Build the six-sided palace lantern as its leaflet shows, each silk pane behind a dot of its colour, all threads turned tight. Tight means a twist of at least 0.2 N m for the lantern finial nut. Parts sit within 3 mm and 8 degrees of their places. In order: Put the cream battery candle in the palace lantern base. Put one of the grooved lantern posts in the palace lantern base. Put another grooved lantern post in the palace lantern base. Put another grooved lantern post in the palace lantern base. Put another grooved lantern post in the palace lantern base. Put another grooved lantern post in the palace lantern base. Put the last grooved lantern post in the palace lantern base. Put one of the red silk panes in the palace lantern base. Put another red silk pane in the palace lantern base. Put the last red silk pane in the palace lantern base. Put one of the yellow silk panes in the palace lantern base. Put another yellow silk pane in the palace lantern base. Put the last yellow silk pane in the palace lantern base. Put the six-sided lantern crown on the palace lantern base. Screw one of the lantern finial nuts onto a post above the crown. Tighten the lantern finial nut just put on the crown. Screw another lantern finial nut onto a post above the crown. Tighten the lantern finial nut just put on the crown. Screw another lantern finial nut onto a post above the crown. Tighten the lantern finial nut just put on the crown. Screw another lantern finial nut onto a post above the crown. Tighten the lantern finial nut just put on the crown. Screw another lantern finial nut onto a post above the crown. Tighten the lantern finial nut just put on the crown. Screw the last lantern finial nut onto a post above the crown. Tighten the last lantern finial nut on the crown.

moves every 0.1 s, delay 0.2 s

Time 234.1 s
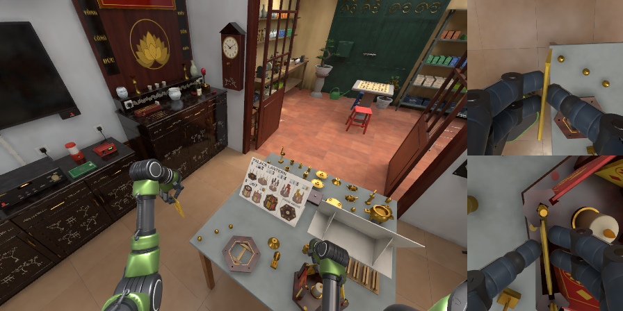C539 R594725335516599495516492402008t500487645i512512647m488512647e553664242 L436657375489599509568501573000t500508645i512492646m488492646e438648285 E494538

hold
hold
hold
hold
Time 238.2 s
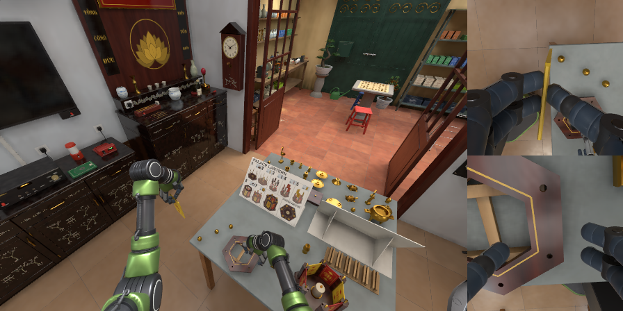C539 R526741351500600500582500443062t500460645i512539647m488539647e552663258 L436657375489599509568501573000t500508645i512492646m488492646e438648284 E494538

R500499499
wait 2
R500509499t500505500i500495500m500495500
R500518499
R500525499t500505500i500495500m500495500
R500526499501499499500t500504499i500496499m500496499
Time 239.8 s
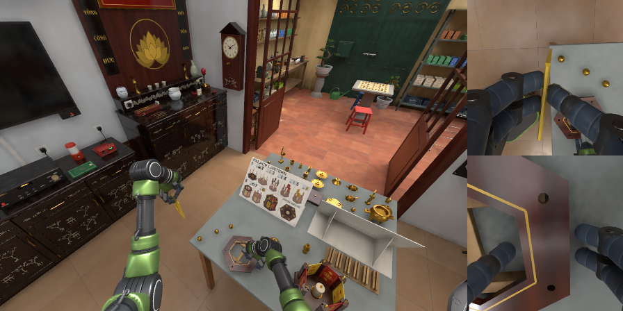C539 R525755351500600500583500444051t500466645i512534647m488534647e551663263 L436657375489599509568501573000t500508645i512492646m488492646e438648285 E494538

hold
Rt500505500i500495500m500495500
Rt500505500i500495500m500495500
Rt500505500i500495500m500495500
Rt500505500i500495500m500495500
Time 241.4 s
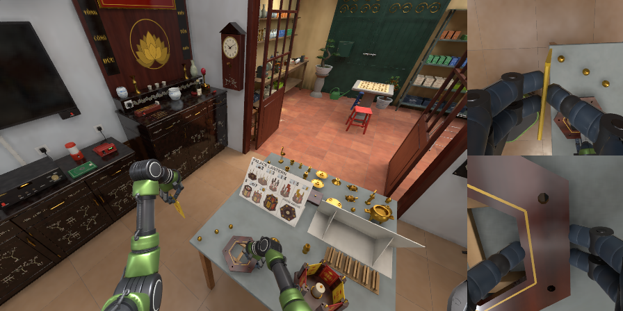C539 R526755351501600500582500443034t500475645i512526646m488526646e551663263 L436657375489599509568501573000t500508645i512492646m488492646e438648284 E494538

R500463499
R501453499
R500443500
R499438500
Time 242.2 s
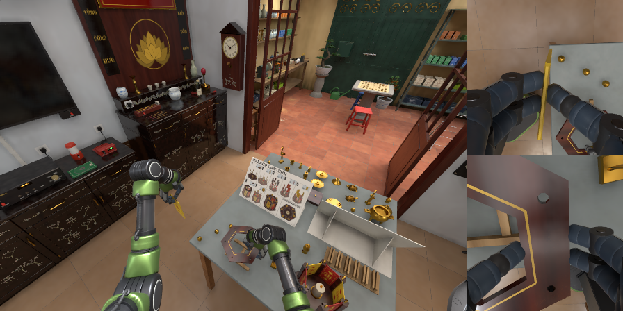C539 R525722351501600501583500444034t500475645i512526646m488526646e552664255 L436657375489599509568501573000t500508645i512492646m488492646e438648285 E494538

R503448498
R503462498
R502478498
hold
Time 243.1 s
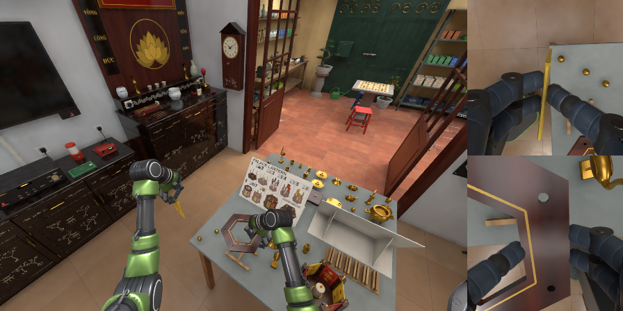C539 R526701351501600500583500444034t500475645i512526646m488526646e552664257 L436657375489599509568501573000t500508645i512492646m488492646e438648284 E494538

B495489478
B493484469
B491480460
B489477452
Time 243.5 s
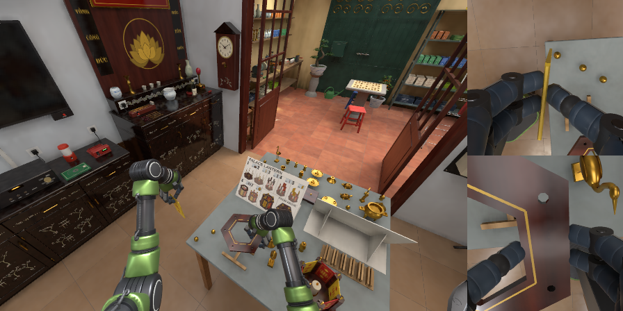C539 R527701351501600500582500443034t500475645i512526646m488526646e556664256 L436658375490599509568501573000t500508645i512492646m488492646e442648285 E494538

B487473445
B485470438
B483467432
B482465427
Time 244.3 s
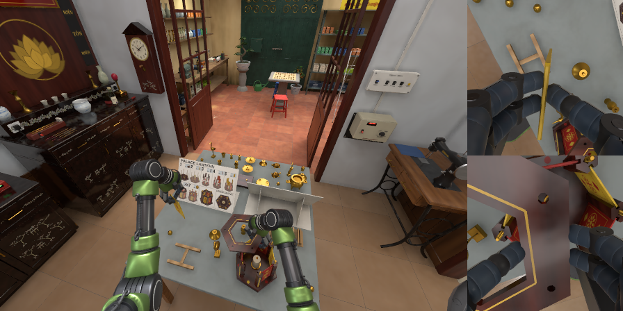C539 R526701350500600500583500443034t500475645i512526646m488526646e553664256 L436658375489599509568501573000t500508645i512492646m488492646e439648284 E494538

B479460417
B479461418
B480462420
B481464423
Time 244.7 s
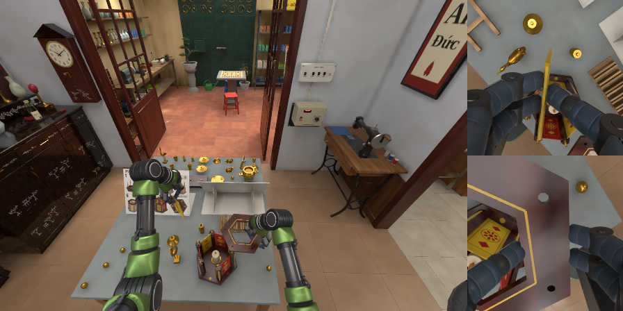C539 R526701350500600500583500443034t500475645i512526646m488526646e555663254 L436658374489599509568501573000t500508645i512492646m488492646e442648285 E494538

B482465427
B484468432
B486471439
B487474446
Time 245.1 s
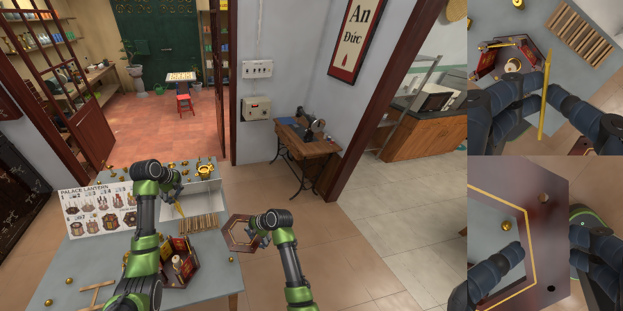C539 R526701351500600500583500444034t500475645i512526646m488526646e552664257 L435657375489599509568501573000t500508645i512492646m488492646e437648284 E494538

B489477453
B491481461
B493485470
B495490479
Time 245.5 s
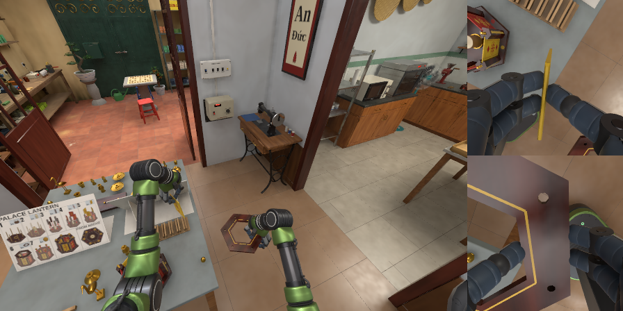C539 R525701351500600500583500444034t500475645i512526646m488526646e553664256 L435657375489599509568501573000t500508645i512492646m488492646e439648285 E494538

B498495488
hold
hold
hold
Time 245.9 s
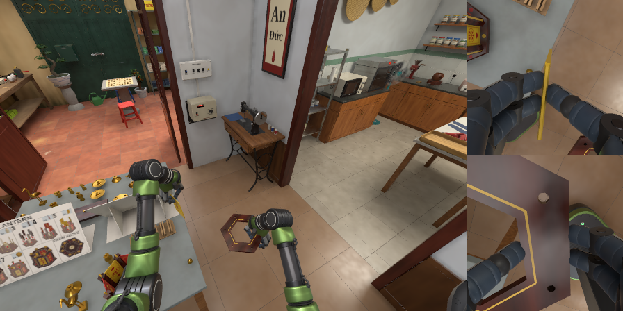C538 R525701351500600500583500444034t500475645i512526646m488526646e551664258 L435657375489599509568501573000t500508645i512492646m488492646e437648285 E494538

hold
hold
hold
hold
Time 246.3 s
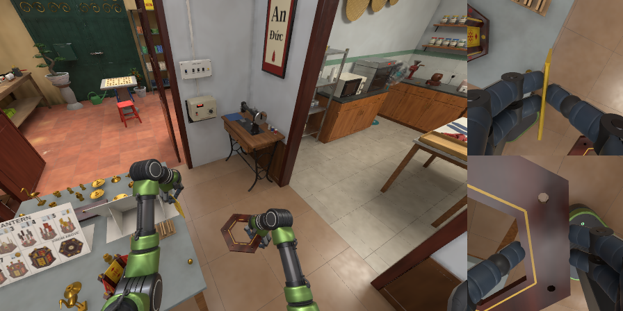C539 R526701351500600500583500444034t500475645i512526646m488526646e553664257 L436658375489599509568501573000t500508645i512492646m488492646e439648284 E494538

hold
hold
L491503489499496500500
L482506477499491499500
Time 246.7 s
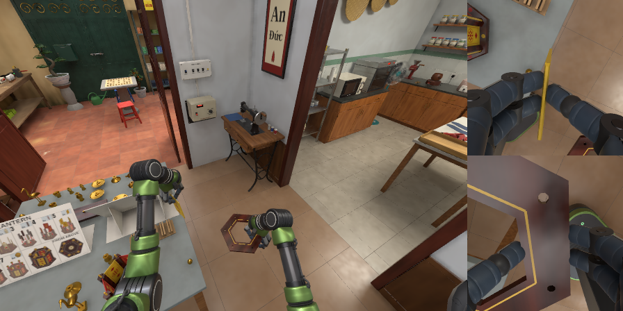C539 R526701351500600500583500444034t500475645i512526646m488526646e552664257 L436657375489599509568501573000t500508645i512492646m488492646e438648285 E494538

L470511462498485499500
L461514451498480499500
L455517444497477499500
L452518441497475499500
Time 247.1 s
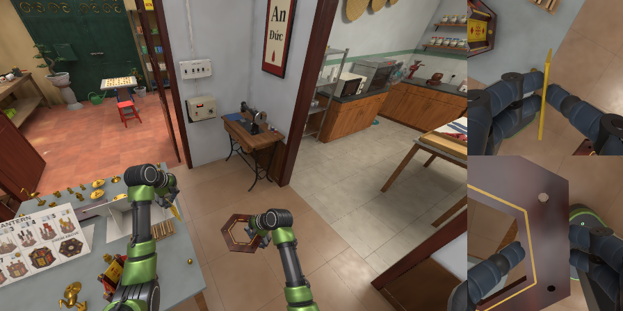C539 R526701351500600500583500444034t500475645i512526646m488526646e552664257 L430659369489599507562501579000t500508645i512492646m488492646e437651279 E494538

L452518440497474500500
L452518440497474500500
L452518440497474501500
L452518440497474501500
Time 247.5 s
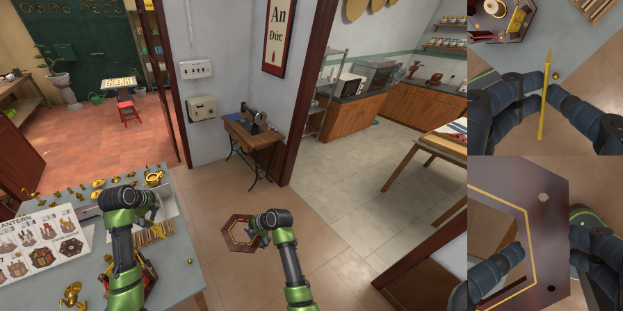C538 R526701351500600500583500444034t500475645i512526646m488526646e552664257 L412666347490599500533503594000t500508645i512492646m488492646e435660260 E494538

L453519440497474502500
L453519440497474502500
L455521442498475503500
L459523448498477503500
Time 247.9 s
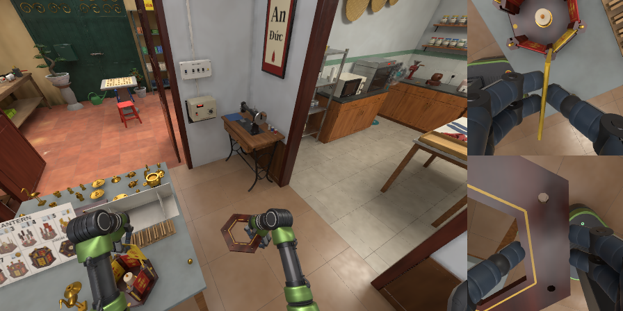C538 R526701351500600500583500444034t500475645i512526646m488526646e552664257 L398672329490599495506506600000t500508645i512492646m488492646e436662249 E494538

L472526463498484502500
L485526479498491502500
L494519492
L499509497500499501500
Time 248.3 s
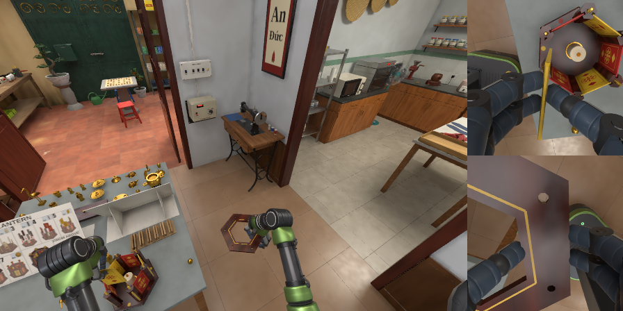C538 R526701351500600500583500444034t500475645i512526646m488526646e552664258 L383681310490599490478508597000t500508645i512492646m488492646e440664238 E494538

L500502499
hold
hold
L501505499
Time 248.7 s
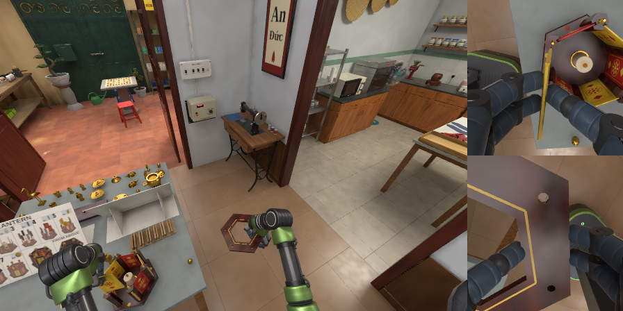C538 R526701351500600500583500444034t500475645i512526646m488526646e552664258 L382685309490599489476508597000t500508645i512492646m488492646e441664236 E494538

L501511499501501501500
L502516499
L501516499
L501511499
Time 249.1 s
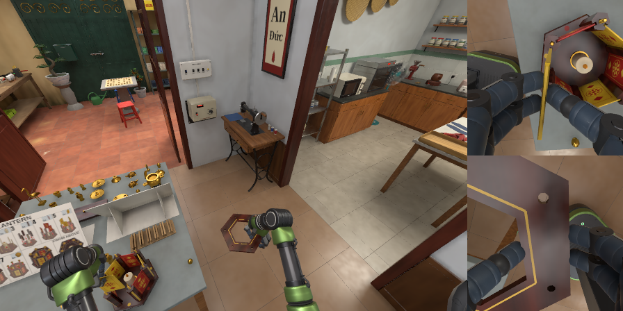C538 R526701351500600500583500444034t500475645i512526646m488526646e552664258 L382688309489599489476508597000t500508645i512492646m488492646e442664236 E494538

hold
hold
hold
Rt500522492i500479493m500480493
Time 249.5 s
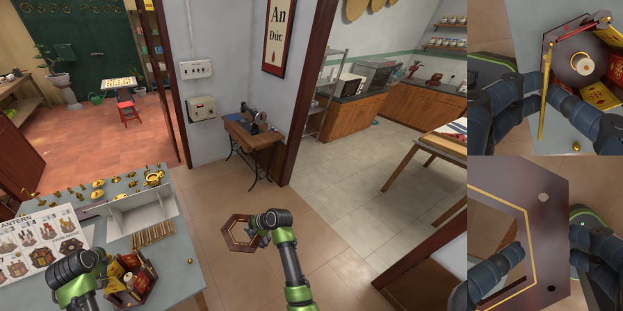C538 R526701351500600500583500444034t500475645i512526646m488526646e552664258 L382691309489599490477507597000t500508645i512492646m488492646e443664234 E494538

L501501499501499500500
L501503499501498500500
L501505498
L501506498
L500507498
L500507499
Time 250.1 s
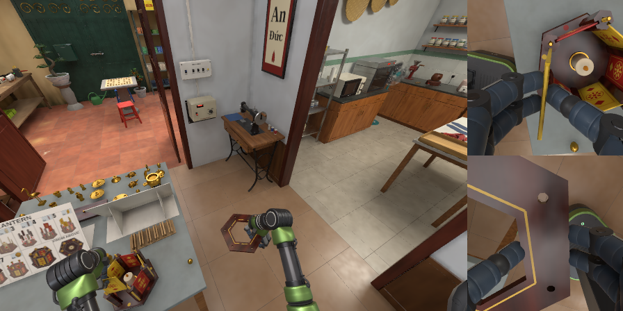C538 R526701351500600500583500444034t500475645i512526646m488525646e552664258 L382693309489599490475507597000t500508645i512492646m488492646e444664233 E494538

L500506499
L501505499
L501503499
hold
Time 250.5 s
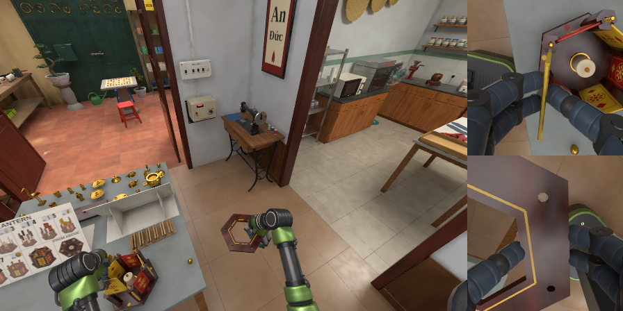C538 R526701351500600500583500444034t500475645i512526646m488525646e552664258 L382695309489599490475507597000t500508645i512492646m488492646e444664233 E494538

hold
hold
L500509499
L500519499
L501528499
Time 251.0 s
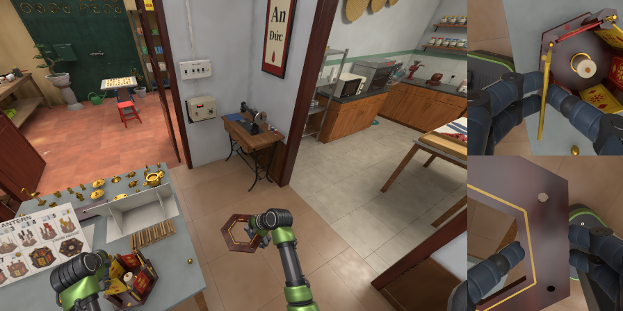C538 R526701351500600500583500444034t500475645i512526646m488525646e552664258 L382696309489599490475507597000t500508645i512492646m488492646e445664232 E494538

L501531499
L501532499
L500532499
L500532499
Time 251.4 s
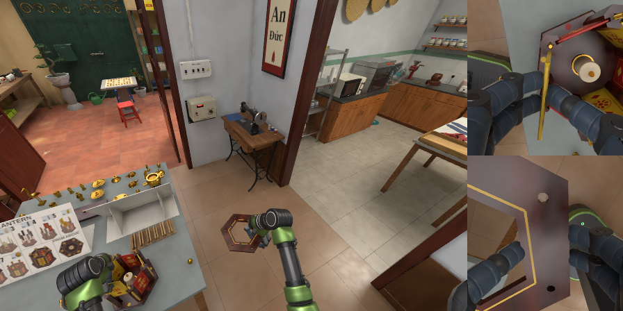C538 R526701351500600500583500444034t500475645i512526646m488525646e552664258 L382704309489599490475507597000t500508645i512492646m488492646e446664231 E494538

L500532499
L501531499
L501528499
L501522499
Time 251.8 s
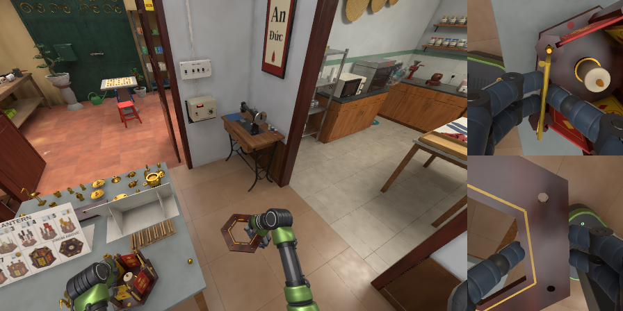C538 R526701351500600500583500444034t500475645i512526646m488525646e552664258 L382716309489599490475507597000t500508645i512492646m488492646e446664230 E494538

L500515499
hold
L500503499
hold
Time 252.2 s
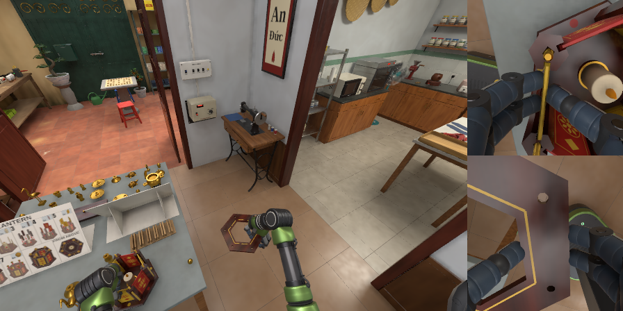C538 R526701351500600500583500444034t500475645i512526646m488525646e552664258 L382724309489599490475507597000t500508645i512492646m488492646e447664230 E494538

hold
Lt500490496i500509496m500511495
L500499499t500497499i500503499m500504499
Lt500501500i500499500m500499500
Lt500502500i500498500m500498500
Lt500503500i500497500m500497500
Lt500504500i500496500m500496500
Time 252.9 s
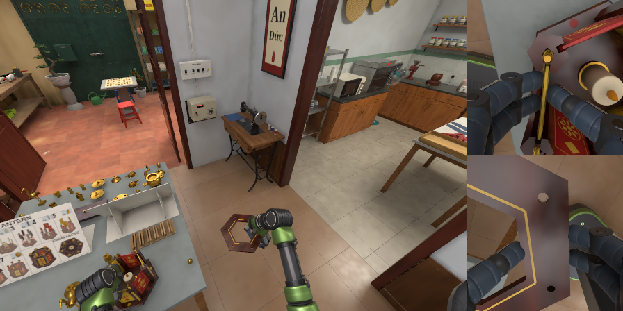C538 R526701351500600500583500444034t500475645i512526646m488525646e552664258 L382725309489599490475507597002t500510645i512490647m488490647e447664230 E494538

Lt500506500i500495500m500495500
Lt500505500
hold
Lt500502500
Li500499500m500499500
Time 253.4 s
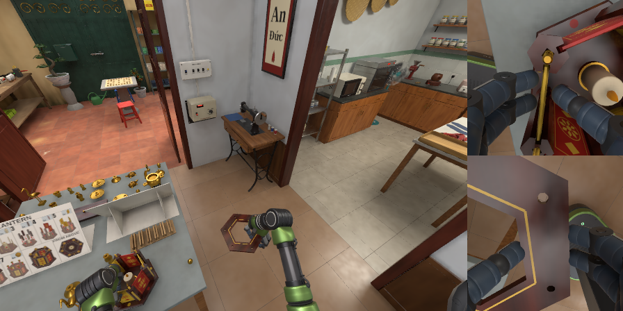C538 R526701351500600500583500444034t500475645i512526646m488525646e552664258 L382725309489599490475507597013t500515645i512486646m488486647e447664230 E494538

L501498499
L501496499
L501488499
L500478499
L500463499
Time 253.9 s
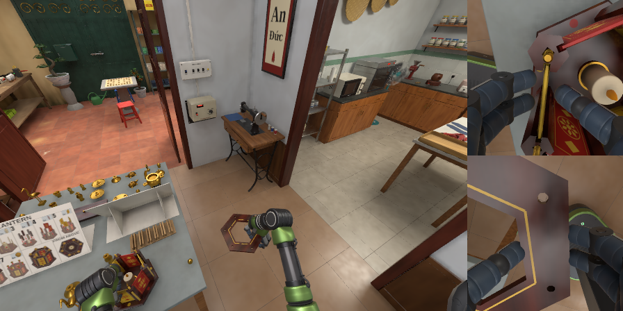C538 R526701351500600500583500444034t500475645i512526646m488525646e552664258 L382724309489599490475507597016t500517645i512484647m488484647e447664230 E494538

L500451499
L500442499
L500440499
L501448499
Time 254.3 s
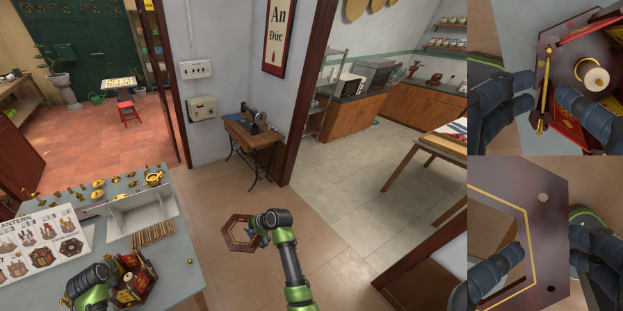C538 R526701351500600500583500444034t500475645i512526646m488525646e552664258 L382709309489599491475506597016t500517645i512484647m488484647e446664230 E494538

L501461499
L501477499
hold
hold
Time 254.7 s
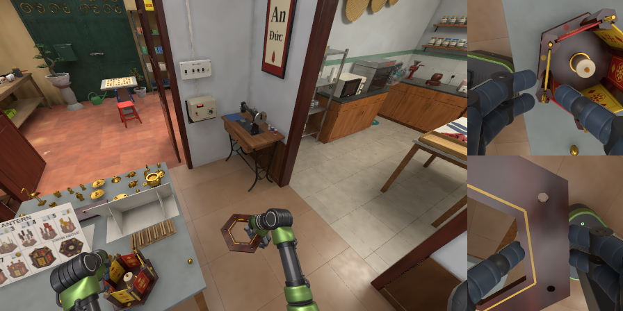C538 R526701351500600500583500444034t500475645i512526646m488525646e552664258 L382694309489599491475506597016t500517645i512484647m488484647e444664233 E494538

hold
hold
B499504500
B497512500
B495522500
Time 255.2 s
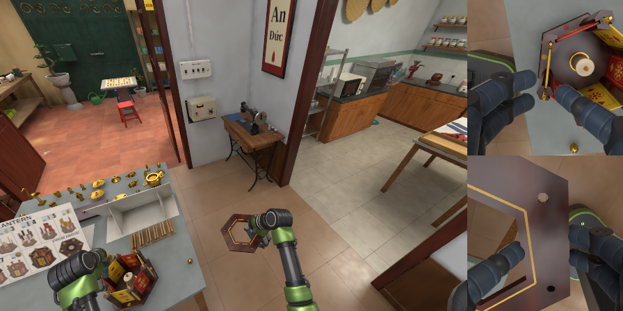C538 R526701351500600500583500444034t500475645i512526646m488525646e552664258 L382693309489599490475507597016t500517645i512484647m488484647e444664233 E494538

B493530500
B491538501
B489546501
B488552501
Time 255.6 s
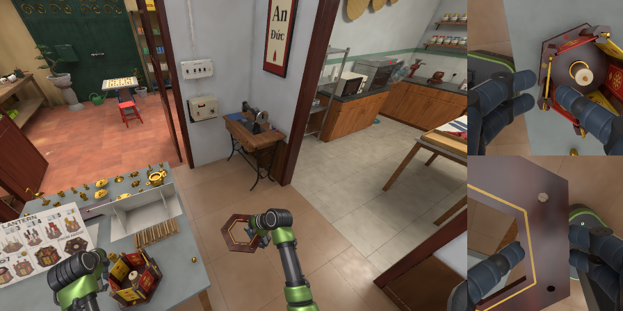C539 R525701351500600500583500444034t500475645i512526646m488525646e548663256 L381693309489599490475507597016t500517645i512484647m488484647e440664232 E494538

B487556500
B487560500
B486563501
B485565501
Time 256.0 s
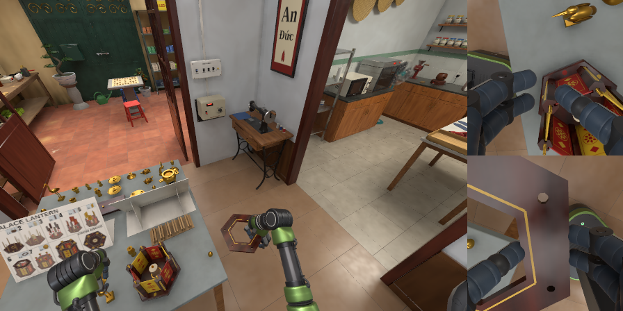C538 R526701351500600500583500444034t500475645i512526646m488525646e552664258 L382693309489599490475507597016t500517645i512484647m488484647e444664233 E494538

B485565501
B485565501
B485562501
B486558500
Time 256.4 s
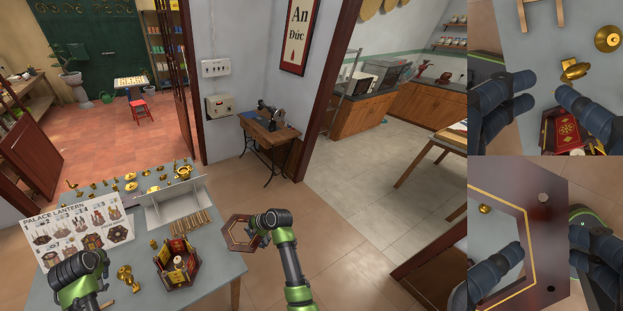C538 R526701351500600500583500444034t500475645i512526646m488525646e552664258 L382693309489599490475507597016t500517645i512484647m488484647e444664233 E494538

B488553500
B489548501
B491541501
B492534500
